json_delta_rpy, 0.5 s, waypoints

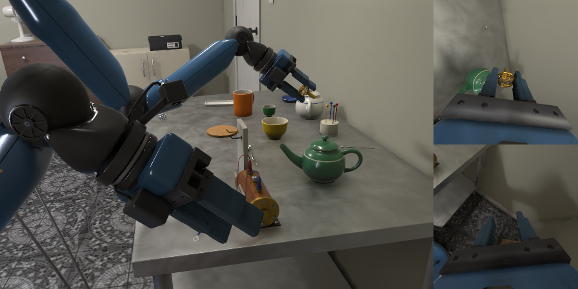R 506 -195 226, 74 13 -66, 61 -54 58, 46. L 681 432 211, 79 0 -62, 60 -23 77, 33. Base. Camera 521 -527 457, -8 92 -38, 100 7 -5

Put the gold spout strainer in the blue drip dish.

{"right": {"position": {"x": -0.3, "y": 1.0, "z": -0.1}, "rotation": {"roll": -0.1, "pitch": 0.0, "yaw": 0.4}}, "left": {"position": {"x": -0.2, "y": 1.2, "z": -0.3}, "rotation": {"roll": -0.1, "pitch": 0.0, "yaw": 0.0}, "grip": 0.28}, "base": {"forward": -22.3, "left": 100.1, "turn_left": -1.8}}
